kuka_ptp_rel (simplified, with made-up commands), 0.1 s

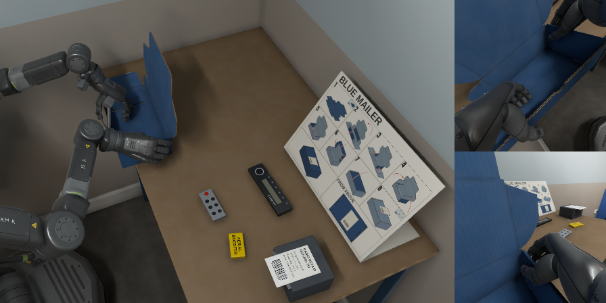R joints 40 17 -61 84 -20 -84 133, 597 -130 916, 68 14 -72, 40 -90 20, 13, tips 19 32 124, 21 64 126, 4 55 124, -12 55 121, -28 56 110. L joints 42 12 -31 72 39 -80 0, 540 87 884, -27 -5 -96, -85 49 21, 61, tips 16 -7 124, 21 -85 125, 4 -81 124, -12 -78 121, -27 -82 110. Torso joints 385. Base. Camera 243 -923 1941, 38 50 -78, 80 -60 0

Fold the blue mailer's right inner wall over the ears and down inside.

R: PTP_REL {A1 0.87, A2 -1.33, A3 0.54, A4 -1.26, A5 1.54, A6 -2.29, A7 0.32}
R: GRIP(0.0)
R: SET_thumb({thumb_x -0.3, thumb_y -2.1, thumb_z -1.0})
R: SET_index({index_x 1.0, index_y 1.2, index_z -0.4})
R: SET_middle({middle_x -0.2, middle_y 4.0, middle_z 0.3})
R: SET_ring({ring_x 0.0, ring_y 2.1, ring_z 0.0})
R: SET_little({little_x 0.0, little_y 1.4, little_z 0.0})
L: PTP_REL {A1 0.00, A2 -0.08, A3 -0.03, A4 -0.32, A5 -0.02, A6 0.24, A7 -0.14}
L: GRIP(60.9)
L: SET_index({index_x -0.3, index_y 3.0, index_z -0.1})
L: SET_ring({ring_x 0.0, ring_y -1.8, ring_z 0.0})
L: SET_little({little_x 0.0, little_y -2.0, little_z 0.0})
